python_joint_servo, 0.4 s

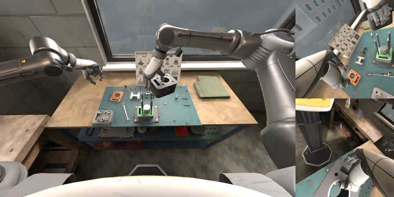R joints 87 46 -68 110 113 -80 -34, 532 -54 298, 4 -32 -95, -44 84 -31, 47, tips 14 23 134, 25 86 135, 6 87 136, -11 86 131. L joints 52 85 -48 130 77 -55 27, 575 290 297, 0 0 -100, -82 58 0, 11, tips 15 -31 134, 17 -70 135, 7 -47 80, -11 -44 71. Torso joints 823. Base. Head 0 50. Camera 135 1 667, 64 0 -77, 0 -100 0
right.servo_j([1.519, 0.804, -1.191, 1.924, 1.965, -1.403, -0.585])
right.gripper.move(0.047)
right.move_thumb(0.014, 0.023, 0.134)
right.move_index(0.025, 0.086, 0.135)
right.move_middle(0.006, 0.087, 0.136)
right.move_ring(-0.011, 0.086, 0.131)
left.servo_j([0.916, 1.486, -0.841, 2.267, 1.346, -0.957, 0.477])
left.gripper.move(0.011)
left.move_thumb(0.015, -0.031, 0.134)
left.move_index(0.017, -0.070, 0.135)
left.move_middle(0.007, -0.047, 0.080)
left.move_ring(-0.011, -0.044, 0.071)
torso.move(0.823)
base.move(0.000, 0.000, 0.000)
head.move(-0.002, 0.873)

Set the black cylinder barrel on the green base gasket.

right.servo_j([1.598, 0.679, -1.243, 1.909, 1.855, -1.269, -0.136])
right.gripper.move(0.032)
right.move_thumb(0.017, 0.062, 0.120)
right.move_index(0.023, 0.062, 0.130)
right.move_middle(0.007, 0.073, 0.132)
right.move_ring(-0.011, 0.080, 0.130)
left.servo_j([0.917, 1.488, -0.840, 2.269, 1.347, -0.958, 0.479])
left.move_middle(0.007, -0.047, 0.079)
torso.move(0.822)
